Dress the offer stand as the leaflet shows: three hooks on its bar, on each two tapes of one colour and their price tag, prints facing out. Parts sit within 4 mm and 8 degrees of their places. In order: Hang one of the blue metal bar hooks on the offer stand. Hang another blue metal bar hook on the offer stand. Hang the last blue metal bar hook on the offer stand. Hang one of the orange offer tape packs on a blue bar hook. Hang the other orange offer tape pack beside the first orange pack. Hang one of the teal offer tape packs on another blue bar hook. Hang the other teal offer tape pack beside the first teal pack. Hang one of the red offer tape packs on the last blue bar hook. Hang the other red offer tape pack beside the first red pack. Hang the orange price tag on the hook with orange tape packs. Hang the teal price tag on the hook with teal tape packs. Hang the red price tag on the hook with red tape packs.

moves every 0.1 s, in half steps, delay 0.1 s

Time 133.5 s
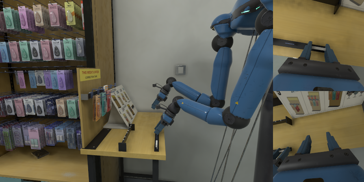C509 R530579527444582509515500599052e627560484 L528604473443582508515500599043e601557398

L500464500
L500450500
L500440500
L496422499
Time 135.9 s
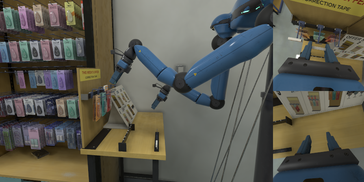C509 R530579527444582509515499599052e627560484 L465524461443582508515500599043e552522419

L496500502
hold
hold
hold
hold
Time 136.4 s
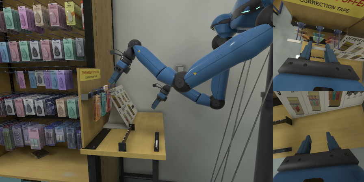C509 R530579527444582509515500599052e627560484 L464524461443582508515500599043e552522419

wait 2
L493504499
L486510502501500498500
L486510502
L489510501
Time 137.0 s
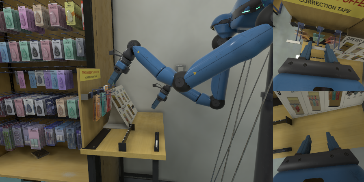C509 R530579527443582509515500599052e627560484 L463525462444582509515500599043e551521418

L494514501
L499516502
L500514500
L500512500
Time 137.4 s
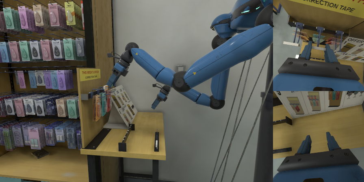C509 R530579527444582509515500599052e627560484 L461529462444582509515500599043e551521418

L500508500
L501504498
L501502498
hold
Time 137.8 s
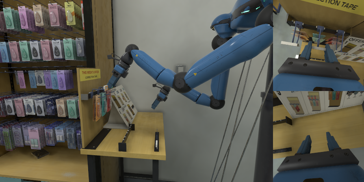C509 R530579527444582509515500599052e627560484 L461530462444582509515500599043e551522418

hold
L500500500500500500516
hold
hold
hold
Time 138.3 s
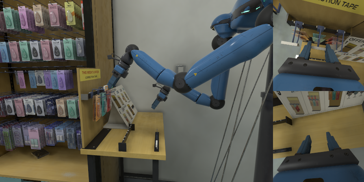C509 R530579527443582509515500599052e627560484 L461531462444582509515500599054e551522418

hold
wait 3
L517492498
L535488494
L560488489
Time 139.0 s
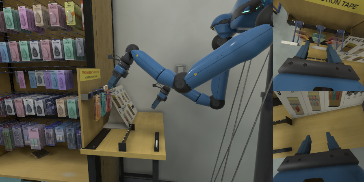C509 R530579527444582509515500599052e627560484 L462530462444582509515500599059e552523418

L579494481
L582520470
L578550462
L573566459
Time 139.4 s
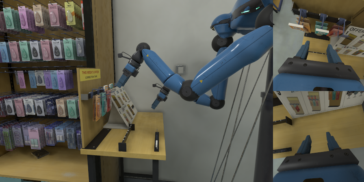C509 R530579527443582509515500599052e627560484 L478530457443582509515500599059e561533415

L571570459
L569570461
L569570461
L571568459
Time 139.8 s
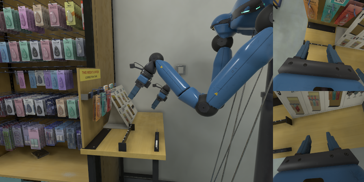C509 R530579527444582509515500599052e627560484 L493545448443582509515499599059e576547405

L571568459
L569568461
L568570462
L565574462
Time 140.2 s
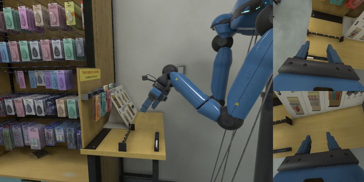C509 R530579527443582509515500599052e627560484 L509560439443582509515500599059e593557392

L559578465
L545586475
L531594484
L516584492
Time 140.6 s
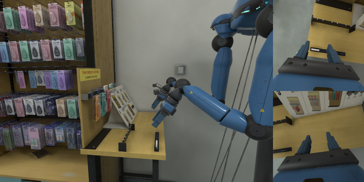C509 R530579527443582509515500599052e627560484 L521578432443582509515500599059e610560378

L504566498
L500542500
L500522500
L500510500
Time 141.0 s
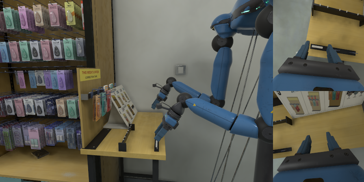C509 R530579527444582509515500599052e627560484 L523593431444582509515500599059e615560374

L500504500
hold
hold
hold
L496514499
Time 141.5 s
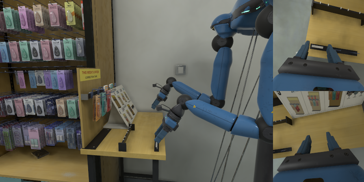C509 R530579527443582509515500599052e627560484 L523595431444582509515500599059e616560374

L493528499500502500497
L493534499
L496534499
L497526500
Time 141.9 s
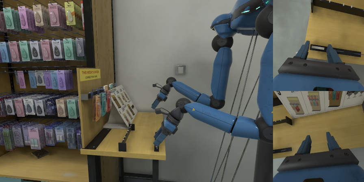C509 R530579527443582509515500599052e627560484 L522599431444582509516500599059e616560374

L500514500
L502506501
L502502501
L500500500
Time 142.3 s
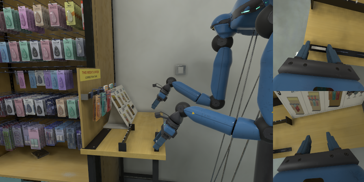C509 R530579527444582509515500599052e627560484 L522604431444582509516500599056e616560374

L500500500500500500460
L500500500500500500460
L500500500500500500460
L500500500500500500490
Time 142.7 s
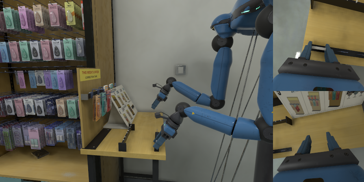C509 R530579527443582509515500599052e627560484 L522604431444582509516500599043e616560374

L500500500500500500490
L500500500500500500490
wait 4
L500484500
L500466500
L500452500
L500442500
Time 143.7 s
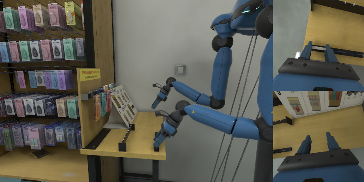C509 R530579527444582509515500599052e627560484 L522600431444582509516500599043e615560374

L498424503
L493410505
L482408519
L470412535
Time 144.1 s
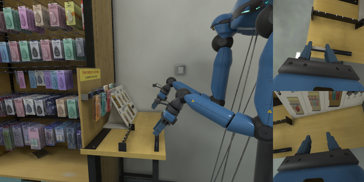C509 R530579527443582509515499599052e627560484 L521584431444582510516500599043e612560376

L462418549
L457426555
L453430557
L450432560
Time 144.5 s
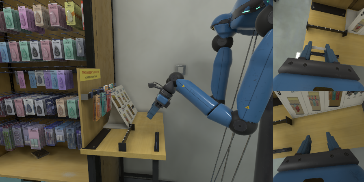C509 R530579527444582509515499599052e627560484 L513566441444582509516500599043e598558389

L450434560
L452434561
L452434561
L450434560
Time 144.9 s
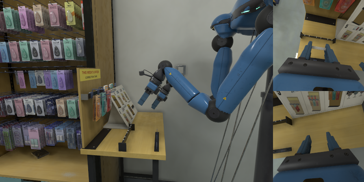C509 R530579527444582509515499599052e627560484 L503551455444582509516500599043e582550405

L450434560
L452434561
L450436560
L444438558
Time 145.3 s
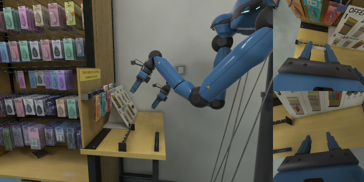C509 R530579527444582509515499599052e627560484 L493538467444582509516500599043e570537419

L435448550
L427460541
L431478527
L443492514
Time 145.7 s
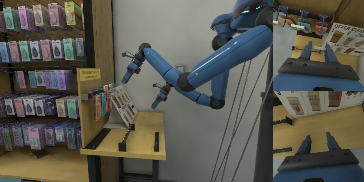C509 R530579527443582509515499599052e627560484 L477525480444582509516500599043e559520428

L461500505
L479500501
L490500500
hold
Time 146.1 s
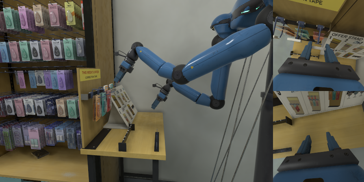C509 R530579527444582509515499599052e627560484 L468524482444582509516500599043e554513429

hold
hold
hold
L500500500
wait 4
L492504501
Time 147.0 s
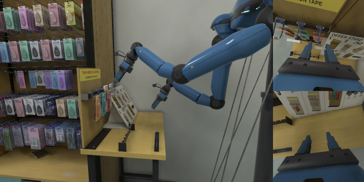C509 R530579527443582509515500599052e627560484 L468524482444582509516500599043e553513429

L485508503
L486508502
L490510503
L494512501
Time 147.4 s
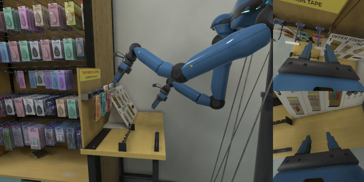C509 R530579527444582509515500599052e627560484 L465526483444582509516500599043e552512429

L498516499499500502500
L500516500
L502514501
L500508500
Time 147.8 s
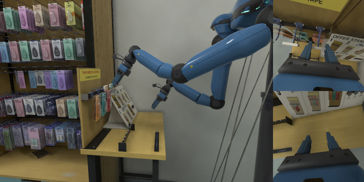C509 R530579527444582509515500599052e627560484 L464529483443582509516500599043e553512429

L500504500
hold
hold
L501500498500500500516
hold
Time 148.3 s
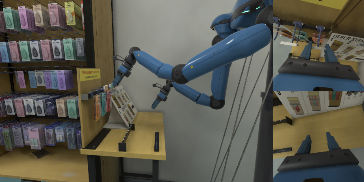C509 R530579527443582509515500599052e627560484 L464530483443582509516500599043e553513429

hold
hold
hold
L500498500
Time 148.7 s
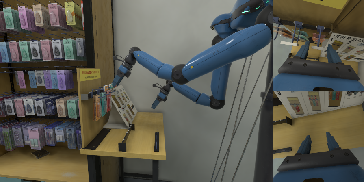C509 R530579527444582509515500599052e627560484 L464531483443582509516500599059e553513429

hold
hold
hold
L514494498
L531488496500500500505
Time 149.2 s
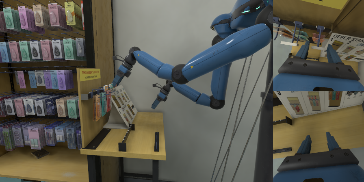C509 R530579527444582509515500599052e627560484 L465530483443582509516500599059e553513429

L553482491
L574480484500500500514
L585490476
L589504468500498500526
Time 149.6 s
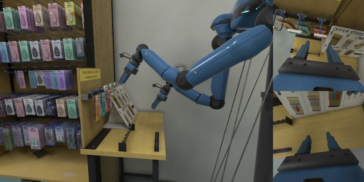C509 R530579527444582509515500599052e627560484 L478527480443582509516500599064e558520428

L589512465
L583516463498500499506
L568514469
L551510477
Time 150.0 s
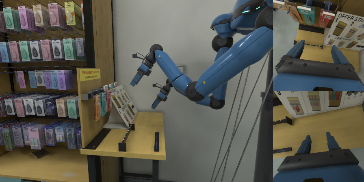C509 R530579527444582509515500599052e627560484 L496529472443581509516500599091e569533423

L533508488
L518504494
L508502496
hold
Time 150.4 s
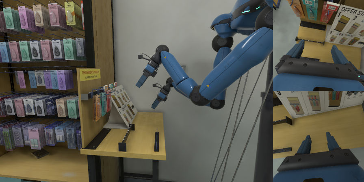C509 R530579527443582509515500599052e627560484 L503530470443582509516500599091e574538421

hold
hold
hold
hold
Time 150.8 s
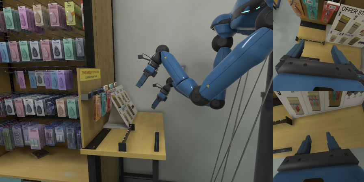C509 R530579527443582509515500599052e627560484 L503531470443582509516500599091e574538421

hold
hold
hold
hold
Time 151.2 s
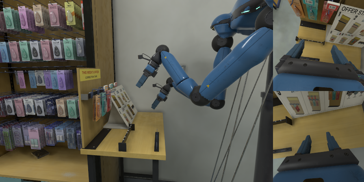C509 R530579527444582509515500599052e627560484 L503531470443582509516500599091e574538421

done
